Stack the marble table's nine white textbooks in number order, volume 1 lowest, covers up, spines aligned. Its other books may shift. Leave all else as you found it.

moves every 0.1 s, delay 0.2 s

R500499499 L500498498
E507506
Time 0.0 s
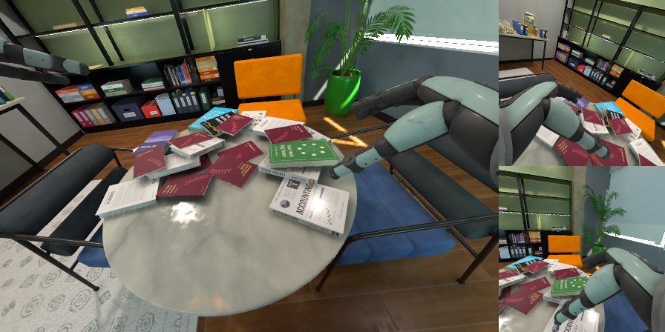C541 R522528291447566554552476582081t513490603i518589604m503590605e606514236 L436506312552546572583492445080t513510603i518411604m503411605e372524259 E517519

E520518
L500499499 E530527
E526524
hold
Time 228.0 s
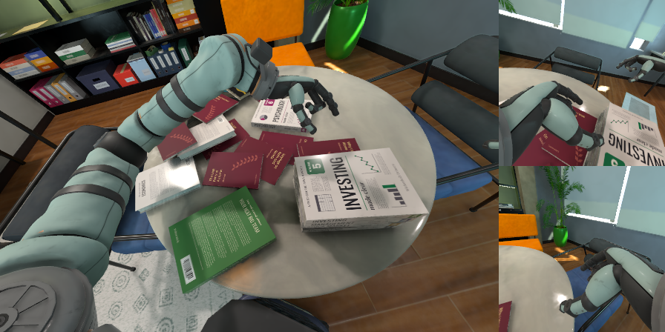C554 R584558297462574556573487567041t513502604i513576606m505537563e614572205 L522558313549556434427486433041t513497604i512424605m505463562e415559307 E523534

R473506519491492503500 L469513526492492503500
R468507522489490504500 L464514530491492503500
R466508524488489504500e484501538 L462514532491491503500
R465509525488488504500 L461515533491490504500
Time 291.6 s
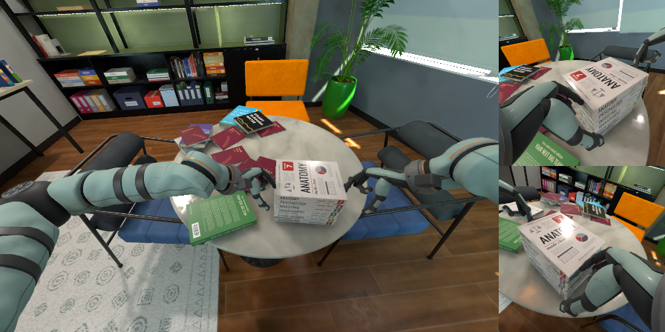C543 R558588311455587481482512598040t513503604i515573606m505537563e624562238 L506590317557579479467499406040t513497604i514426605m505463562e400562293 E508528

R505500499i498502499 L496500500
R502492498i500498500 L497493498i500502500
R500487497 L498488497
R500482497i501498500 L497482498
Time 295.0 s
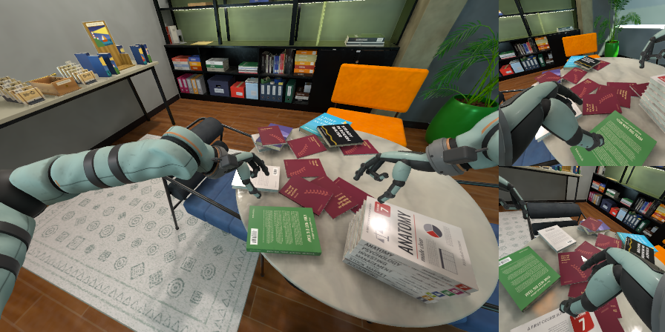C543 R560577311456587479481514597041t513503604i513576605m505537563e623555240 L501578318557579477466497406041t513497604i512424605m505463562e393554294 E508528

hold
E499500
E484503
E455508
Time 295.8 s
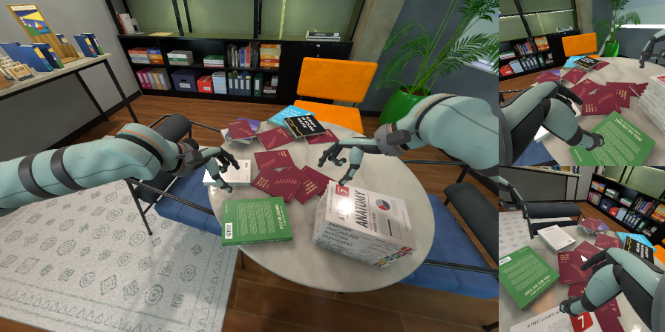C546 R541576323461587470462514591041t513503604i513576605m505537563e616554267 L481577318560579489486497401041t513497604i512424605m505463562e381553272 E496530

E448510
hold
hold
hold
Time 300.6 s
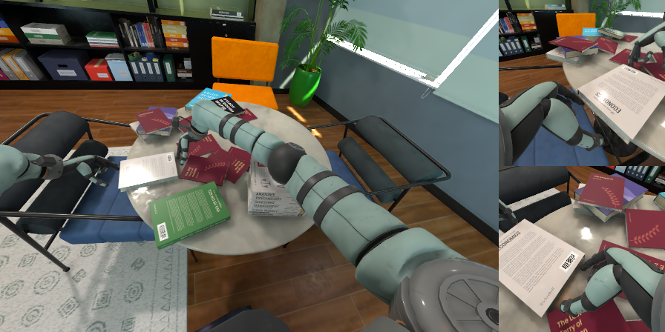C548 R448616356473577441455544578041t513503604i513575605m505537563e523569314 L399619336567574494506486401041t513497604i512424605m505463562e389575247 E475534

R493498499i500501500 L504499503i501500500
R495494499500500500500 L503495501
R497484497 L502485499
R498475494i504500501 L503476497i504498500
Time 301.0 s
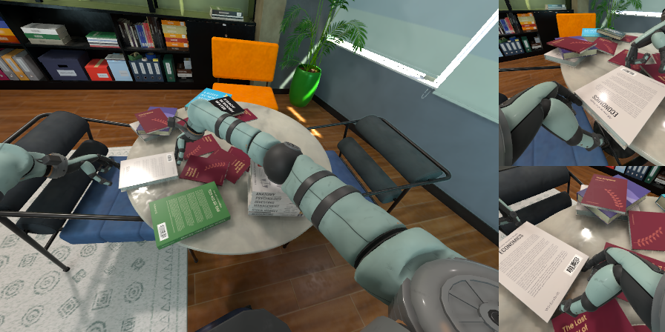C548 R446615355474577442456544578041t513503604i510575605m505537563e521568314 L401618337567574494507486401040t513497604i510425605m505463562e389575247 E475534

R500468490 L505468493i504498501
R502462487i505499501 L506463489i505498501
R502458485i505498501 L506459487e482478484
R502456485 L507457487i505497500e484475486
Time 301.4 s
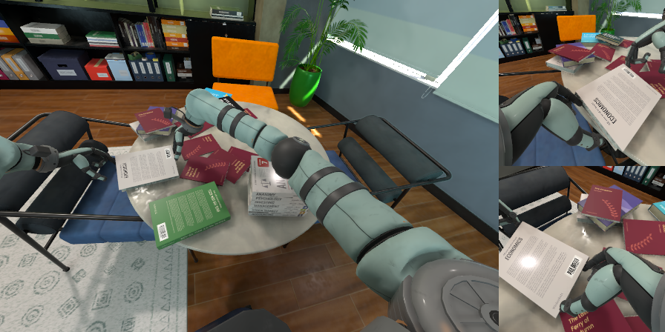C548 R446605353473577443457544579042t513503604i510577605m505537563e526565316 L402608334567574494508486401040t513497604i511426605m505463562e383571242 E475534

R501453488i506497500 L506454490e489474491
R499451491 L505451494e493474497
R498450493 L504450495i504496500e495473499
R498450493i506497501 L504451496
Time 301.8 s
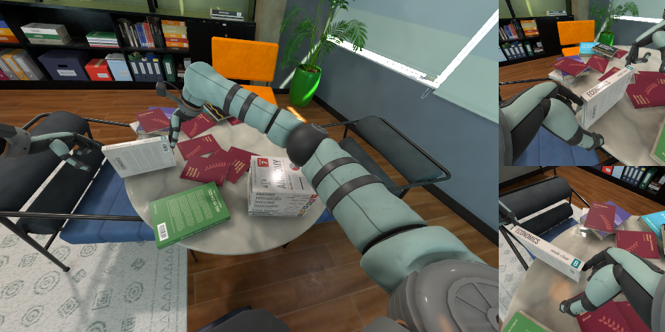C548 R449586348473578443457544579042t513503604i511577605m505537563e533557320 L404589329567574495508486401040t513497604i512426605m505463562e376561236 E475534

R498451493 L504452496i505496500
R498455493 L504456496i505495500
R497466494i506498501 L503466498
R496478496 L503478499
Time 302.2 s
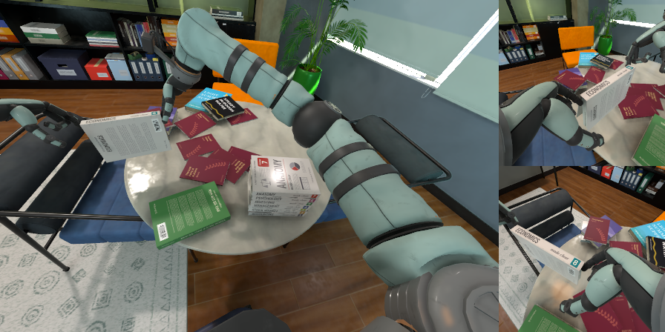C548 R450564345473578443457544579041t513503604i512575605m505537563e532545320 L405567326567574495508486401040t513497604i512426605m505463562e374550234 E475534

R496489498i506498501 L502490501
L502497502
hold
Ri505500501 L503500501
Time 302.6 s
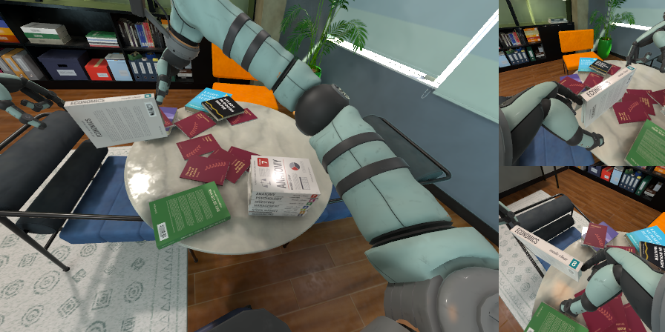C548 R450554344473577443457544579041t513503604i513575605m505537563e531538320 L405557325567574495508486401040t513497604i512425605m505463562e375545235 E475534

Li506496501
hold
B500500499
B499501497
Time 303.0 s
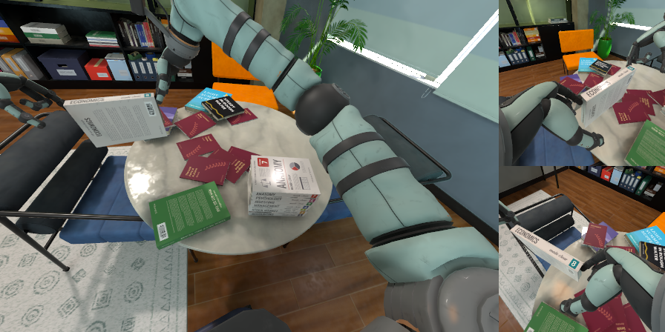C548 R450553344473577443457544579041t513503604i513575606m505537563e531538319 L405556325567574495508486401041t513497604i512424605m505463562e375545235 E475534

B499501496
R495500497 B499500495
B499500493
Ri505499500 Li506498499 B498500492
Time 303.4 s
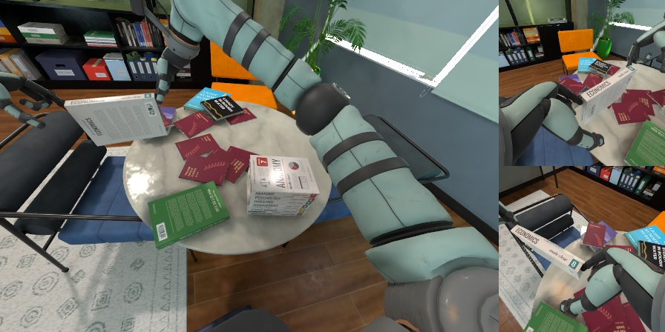C548 R450553344473577443457544579041t513503604i513575606m505537563e531538319 L405556325567574495508485401041t513497604i512423606m505463562e375545235 E475534

B498500491
B498500491
Ri505500500 B498501490
B498501488
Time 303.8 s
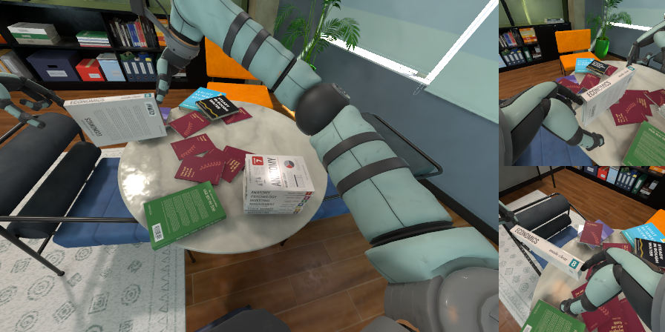C548 R450553344473577443457544579041t513503604i513575605m505537563e531538319 L405556325567574495508485401040t513497604i513425605m505463562e375545235 E475534

B497501487
B497500487
Li506495501 B497500486
B497501486
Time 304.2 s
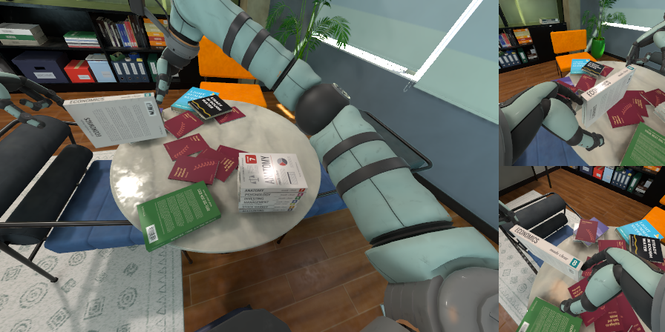C548 R450554344473577443457544579041t513503604i513576605m505537563e531538319 L405556325567574495508485401040t513497604i513425605m505463562e375545235 E475534

Li505495501 B497502485
B497502484
Ri506498501 B497502484
B496501484
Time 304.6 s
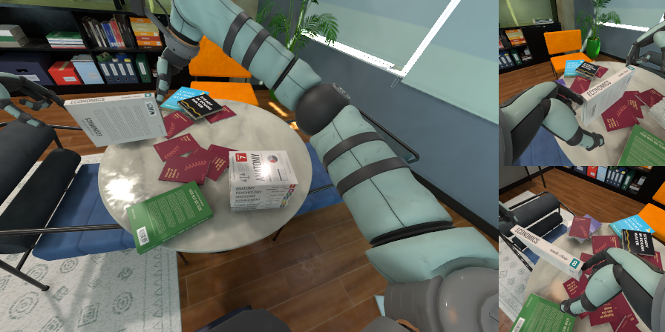C548 R450553344473577443457544579041t513503604i512576605m505537563e531538319 L405556325567574495508485401041t513497604i513424606m505463562e374545235 E475534

B496501484
Ri506498501 B496502484
Li505496499 B497502483
B497501483
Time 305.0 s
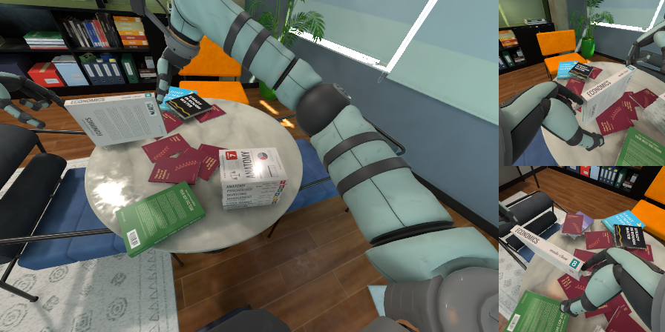C548 R451553344473578443458544579041t513503604i512576605m505537563e532538319 L405556325567574495508485401041t513497604i513424606m505463562e375545234 E475534

Ri506498501 Li505496499 B496501483
Li505496500 B496501483
B496501483
B496501483
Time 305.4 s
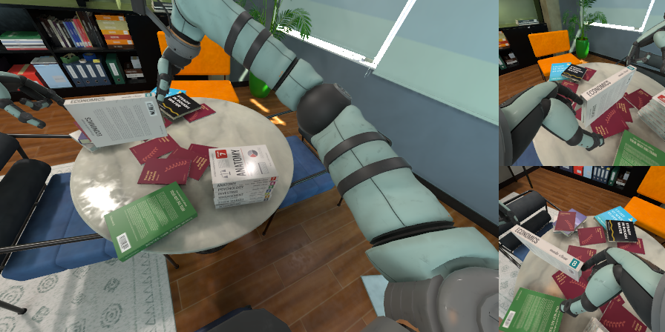C548 R451554344474577443458544579041t513503604i512575605m505537563e533538319 L406557325567574495508485401041t513497604i513424605m505463562e376544234 E475534

B497501483
B497501484
B497500484
B497500484
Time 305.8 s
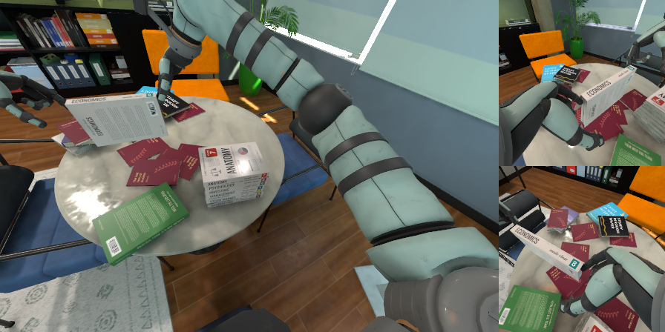C548 R452554344474577443458544579041t513503604i512575606m505537563e535538319 L407557325567574494508485401041t513497604i513424605m505463562e377544234 E475534

B497500485
Ri506499500 Li504497500 B497500486
B497499487
B497499488
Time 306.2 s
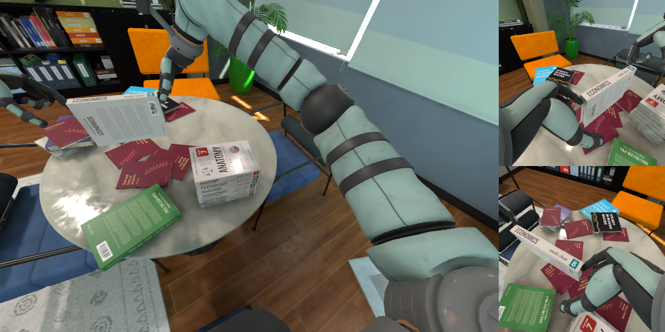C548 R453554344474577442458544579041t513503604i512575606m505537563e537537318 L408557325567574494508485401041t513497604i513424605m505463562e378543233 E475534

Ri506500501 Li505497501 B498500489
B498501489
B498500490
B498500492
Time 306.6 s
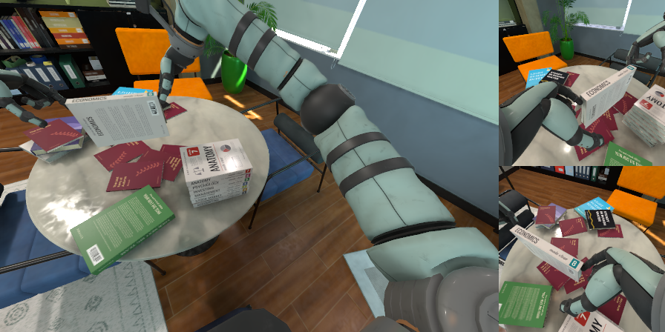C548 R453553343473577443458544579041t513503604i513575605m505537563e537537319 L408556324567574494508485401041t513497604i512424605m505463562e377543233 E475534

B499500493
B499500494
Ri507498500 B499500496
B499501497
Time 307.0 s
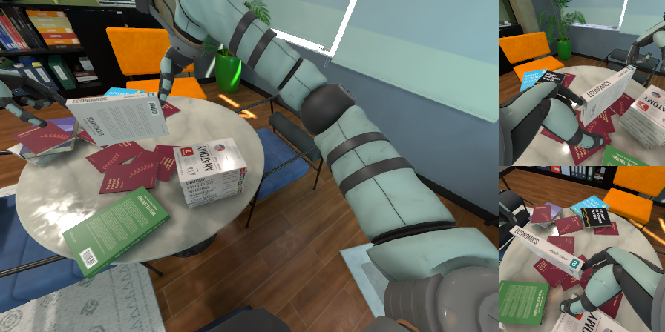C548 R453553343474577443458544579041t513503604i512577605m505537563e537537319 L408556324567574494508485401040t513497604i512425606m505463562e378543233 E475534

Ri506497500 B500501497
Ri506498501
Ri506498501 Li506495499 B499500496
B497500489
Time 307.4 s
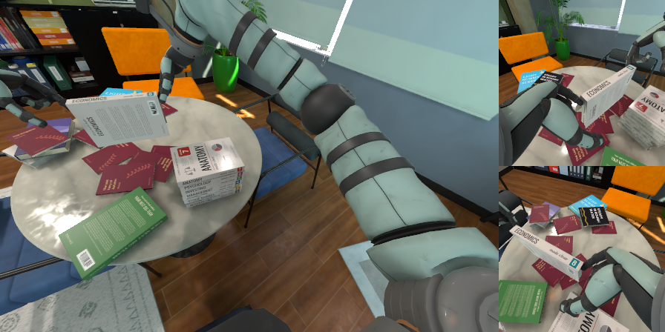C548 R453553343474577443458544579041t513503604i513576605m505537563e537537319 L408556324567574494508485401040t513497604i512425606m505463562e378543233 E475534

Ri506498501 B497500485
B498500491
hold
Ri506499501
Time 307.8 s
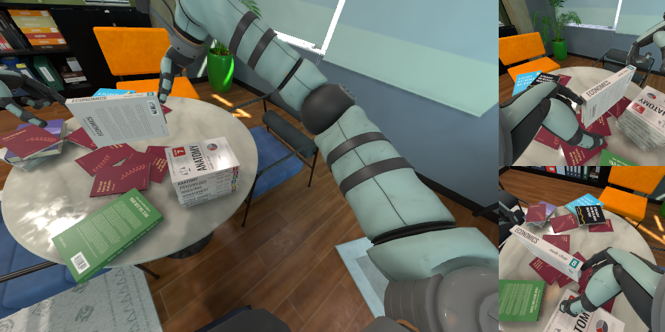C548 R453553343474577443458544579041t513503604i513575605m505537563e538537319 L408556324567574494508485401041t513497604i513424605m505463562e378543233 E475534

hold
Ri506500501
Li506497501
hold
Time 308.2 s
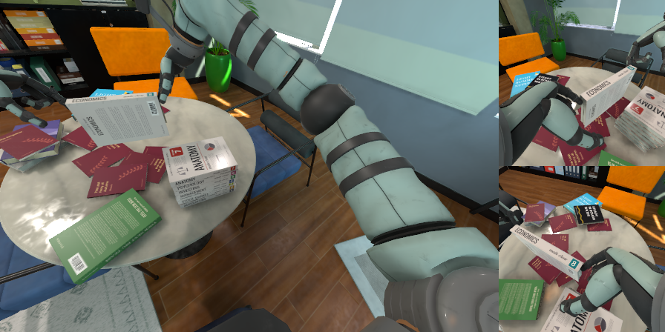C548 R453554344474577442458544579041t513503604i513575606m505537563e538537319 L408557325567574494508485401041t513497604i513424605m505463562e378543233 E475534

Ri506499500
hold
hold
hold
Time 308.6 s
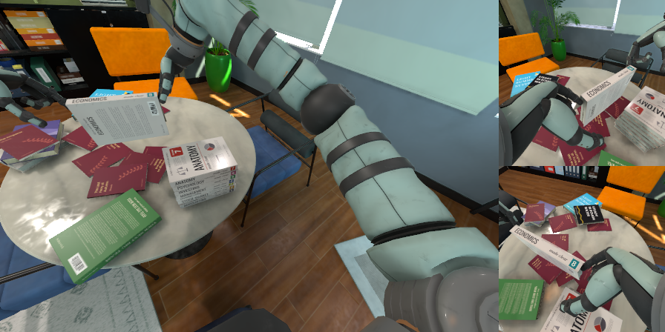C548 R453553343474577443458544579041t513503604i513576606m505537563e537537319 L408556324567574495508485401041t513497604i513424605m505463562e378543233 E475534

E504499
E524496
E555492
E586488
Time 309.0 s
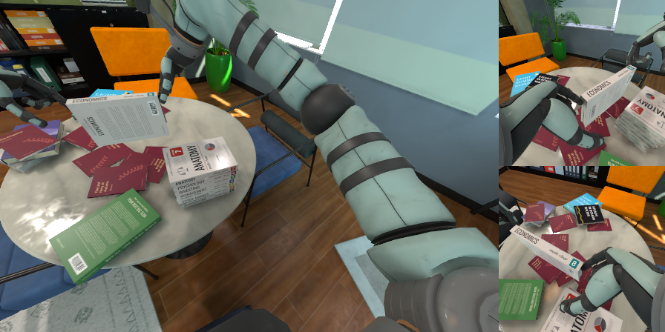C548 R454553344473577443458544579041t513503604i513576605m505537563e538537318 L408556325567574494508485401041t513497604i513425606m505463562e378543233 E475534

E603485
E601486
Li506496500 E579489
Ri505499500
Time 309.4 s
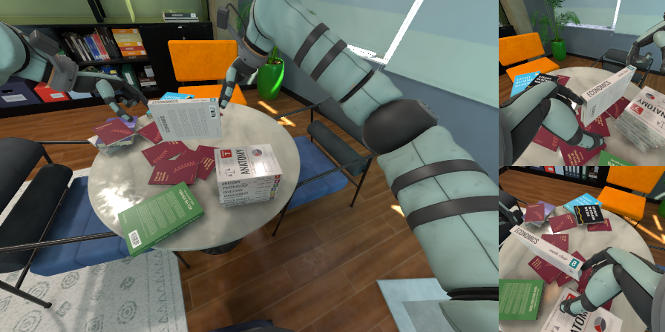C547 R490554350458577453483544588041t513503604i513576605m505537563e563537302 L441557346562574475478485403041t513497604i513425606m505463562e385543267 E493531

hold
Ri505499501
hold
hold
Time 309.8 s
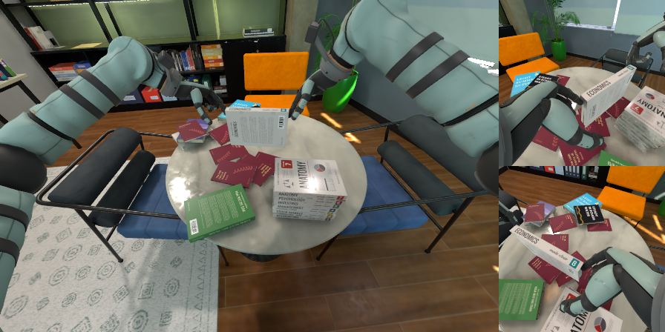C545 R522554347447577465506544589041t513503604i513576605m505537563e581538281 L474557355554574460454485412041t513497604i513425605m505463562e400544294 E508529

hold
Ri505498501
hold
Ri506497500
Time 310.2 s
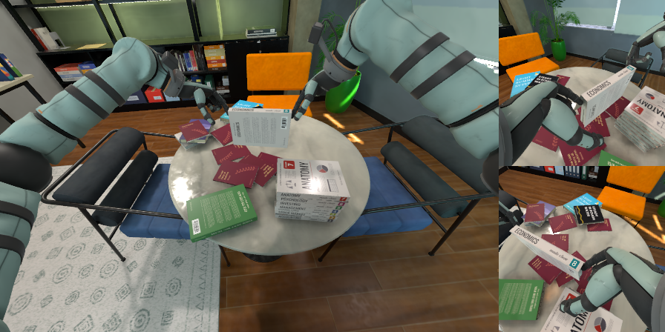C545 R523554347447577466507544589041t513503604i513576605m505537563e581538281 L475557355554574459454485413041t513497604i513425605m505463562e400544294 E509529

R500497495 L508497494
R507497492 L515497490
R518496487500497502500 L526496484500501499500
R528495481500496502500 L536495478500500499500
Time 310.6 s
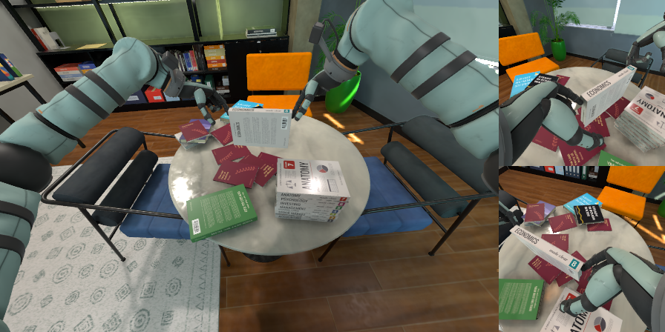C545 R524554347447577466507544589041t513503604i513575605m505537563e582538281 L475557355554574459454485413041t513497604i513425605m505463562e400544294 E509529

R536496477500496502500i506500501 L543495473500500499500
R540497475500496501500 L547496470500500499500i506495499
R539497476500496501500 L547498470500500499500
R538498477500496502500 L545499471500500499500
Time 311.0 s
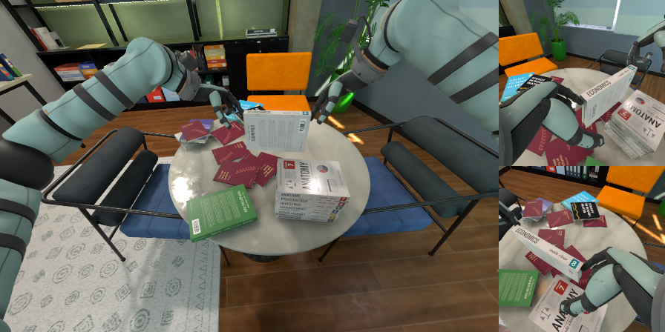C545 R536553340447577465505544590041t513503604i513575605m505537563e593539275 L488556347554574460456485412041t513497604i513424605m505463562e402543295 E509529

R531502480500496501500 L538502476500500499500
R521507485500496501500 L528507482
R511510490 L517510488500501498500i505497501
R503511494 L507512493
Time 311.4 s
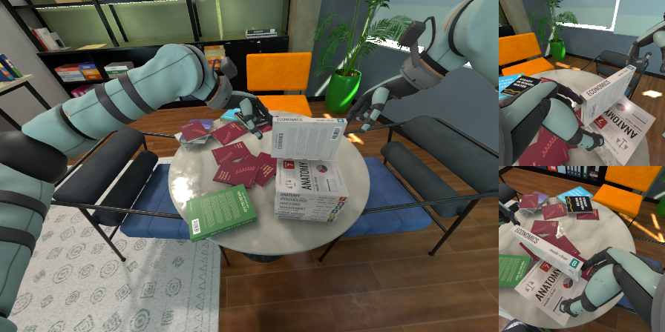C545 R554554331448577463502544590041t513503604i513576605m505537563e606541265 L505557337555574462458485410041t513497604i513423604m505463562e407541298 E509529

R498510494 L501511493
R496507491i505499501 L500508489
R495504484 L501505483
R494503478i504502500 L500503477i503499500
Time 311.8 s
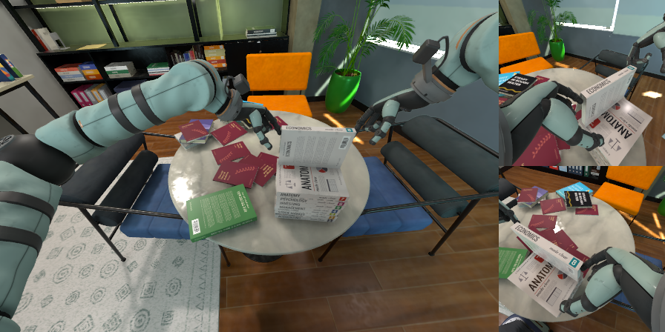C545 R558559328449577463501544590040t513503604i514574606m505537563e610544261 L508562334556574463459486410042t513497604i514423605m505463562e408544298 E509529

R494503473i503503500 L499503472
R494504469i503504500e512506484 L499505468i502498500
R493508469i503504500 L499509468
R494514471i503502500 L499514470i502498500
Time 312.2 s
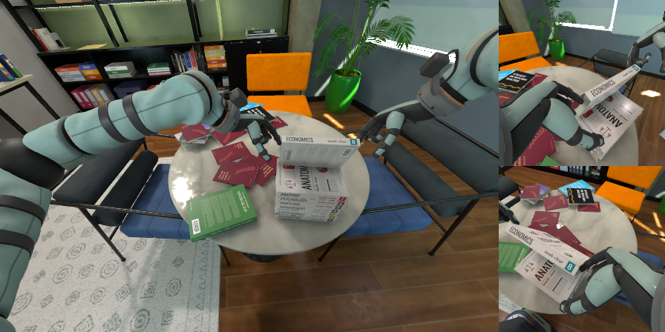C545 R557561320449577463501544590040t513503604i514573606m505537563e615545255 L507564326557574463459486410041t513497604i514424605m505463562e404544297 E509529

R495520477 L499520476
R496524487i503499500 L500524486i502497500
R497525496i502499500 L501525496
R498523503i502498500 L502524503
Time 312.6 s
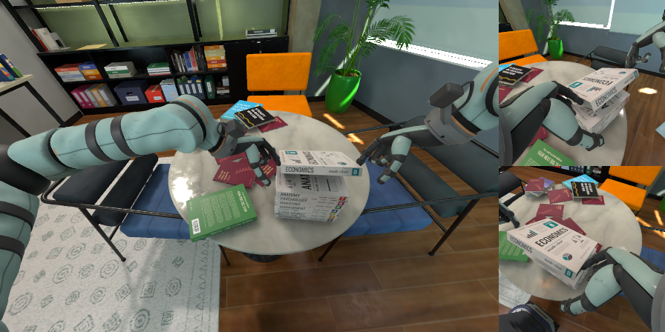C545 R556568309449577463501544590042t513503604i514578605m505537563e620548247 L506571314556574463458486410040t513497604i513425605m505463562e399546294 E509529

R498519505 L502519504
R498514503 L501514503
R498508500i503498501 L501509501
R499505499 L500506499
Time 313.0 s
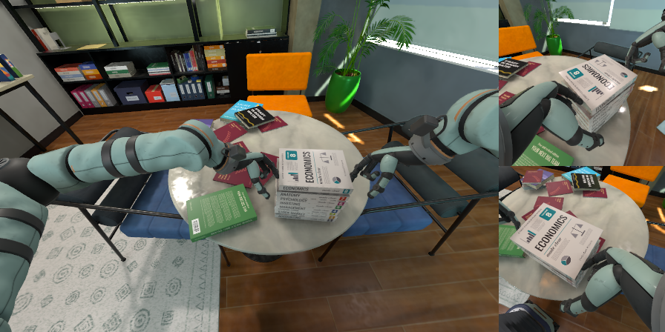C545 R556578309449577462500544590042t513503604i513577605m505537563e620553246 L506581315556574462458486410041t513497604i513424605m505463562e399552294 E509529

R499505499 L500505499i501497500
R499504499i501501500 L500504499
Ri500503500
hold
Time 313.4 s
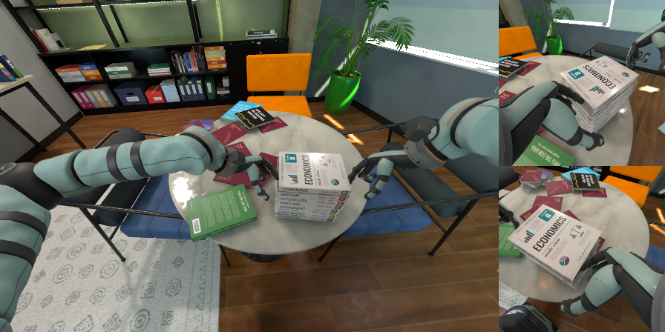C545 R556580311449577463500543590040t513503604i515573606m505537563e621555246 L506583316557573463458487410041t513497604i515424605m505463562e399554295 E509529

Ri499505500
Li498497500
R499503498i498506500 L501503499i497497500
R500503498i498507500 L499503499
R502503498 L498503499i497497500
R504503498i498508499 L497502500i496498500
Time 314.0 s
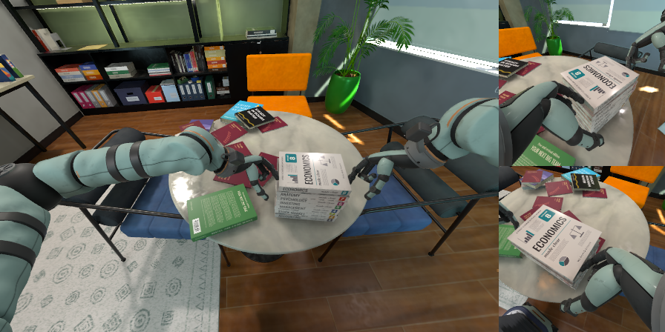C545 R556580311448577463500543590039t513503604i514573606m505537563e621555246 L506583316557573463458488410041t513497604i516424606m505463562e399554294 E509529

R505502497i497508498 L496498500i498501500
R503496497i498502499 L496494499i500503499
R500490497i500497500 L497490498
R500484498 L498484498i501501500
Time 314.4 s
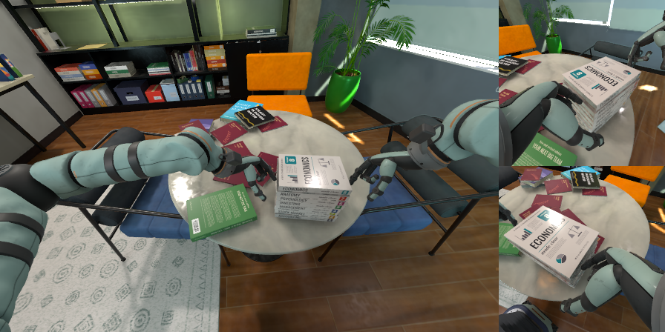C545 R558581310448577462499544590043t513503604i512579605m505537563e621555244 L504584316556573462457486411042t513497604i512422606m505463562e397554293 E509529

R501478499i501497500 L498478499
R503476499 L497477500
R504478498 L495478500
R503484498 L495484499
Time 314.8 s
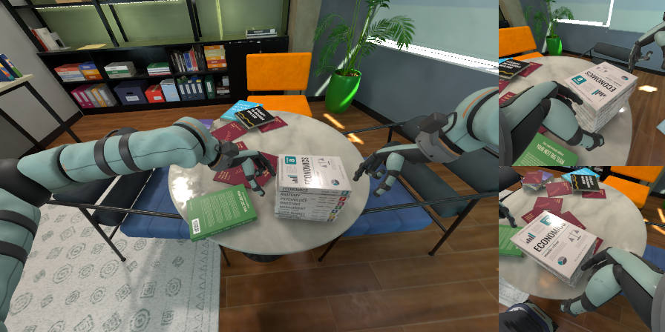C545 R558575309449577462499544590041t513503604i512576605m505537563e621551245 L504578316556573462457486411041t513497604i513424605m505463562e397550293 E509529

hold
R500498499 L500498499
hold
hold
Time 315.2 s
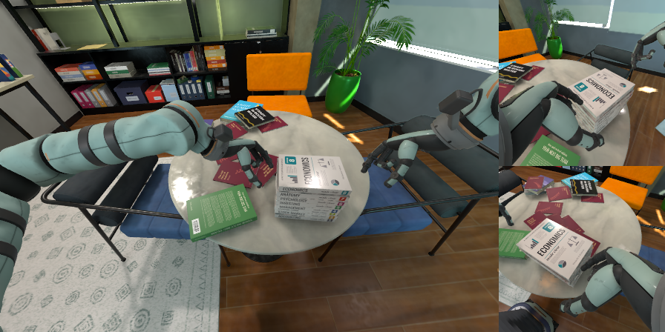C545 R560569309449577462499544590041t513503604i513575605m505537563e621547245 L502572316556573462457486411041t513497604i513424606m505463562e396546292 E509529

hold
L499498498
R500497497 L500497497
R500497496 L501497496
R500498497
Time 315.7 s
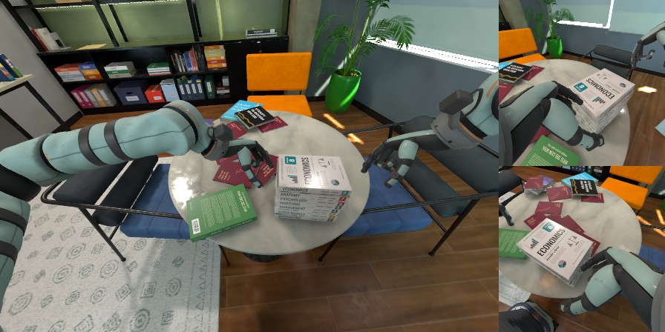C545 R560569309449577462499544590041t513503604i513575605m505537563e621547245 L502571316556573462457486411041t513497604i513424606m505463562e396546292 E509529

hold
hold
R499498499 L499498499
R499492498e498495501 L499493498e501494499
R499484497501500500500e498481497 L499484498501500500500e502486496
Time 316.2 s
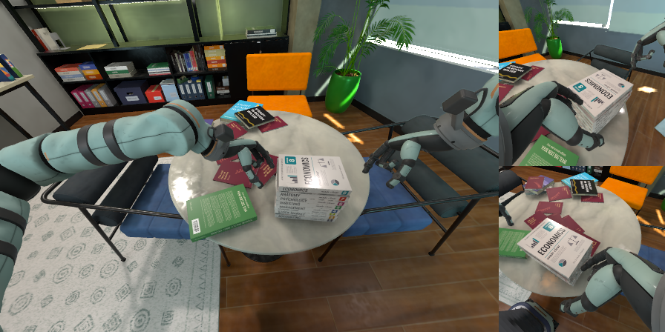C545 R560568308449577462499544590041t513503604i513575605m505537563e622547244 L502571315556573462457486411041t513497604i513424606m505463562e396546292 E509529

R499476497e497470495 L499476497e503480494
R500472497e495469496 L499472496e503478494
R500474498e495472498 L499474498e504478494
R500478500e495475499 L500478501e504480494
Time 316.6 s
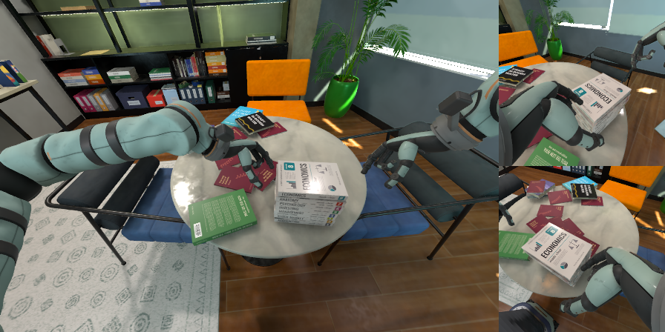C543 R560568311448577462499543590041t513503604i513575605m505537563e622545245 L503571318556574462457487411041t513497604i513424606m505463562e397546294 E509529

R500480501e495476499 L500481501e504481495
R499484501e495480499 L500484500e503484495
R499484500e495481499 L500484500e503485495
R500486500e495481499 L500486500e504485495
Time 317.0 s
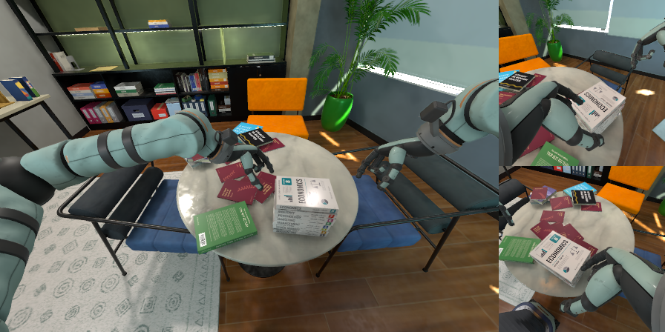C540 R562570318448577462499544590041t513503604i513575605m505537563e621545250 L504573325556574462457487411041t513497604i513424606m505463562e399548298 E509529

R500494500e496488500 L499494500499500500500e503493497
R500500500499500500500
hold
R499498500
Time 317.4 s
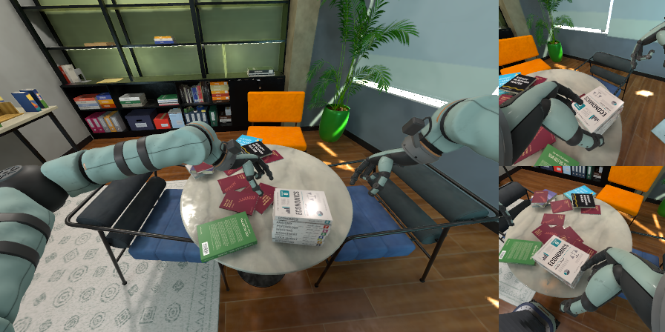C538 R563575324448577463500544590041t513503604i513575605m505537563e620547255 L505578331556573461457486411041t513497604i513424606m505463562e401552302 E509529

hold
hold
B504503503
B514508510
